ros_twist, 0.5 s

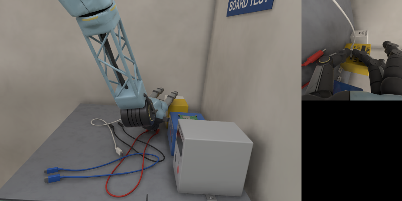R 950 -44 55, 74 58 -33, 35 8 93, 1, tips 0 -14 175, 30 95 176, 0 10 178, -30 99 175. Camera 413 -744 378, 55 79 -29, 83 -55 7

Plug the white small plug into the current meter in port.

twist: {linear: {x: 0.008, y: -0.007, z: 0.001}, angular: {x: 0.00, y: 0.00, z: 0.00}}
gripper: {position: 0.000}
thumb: {thumb_x: 0.000, thumb_y: 0.000, thumb_z: 0.000}
index: {index_x: 0.000, index_y: 0.000, index_z: 0.000}
middle: {middle_x: 0.000, middle_y: 0.000, middle_z: 0.000}
ring: {ring_x: 0.000, ring_y: 0.000, ring_z: 0.000}
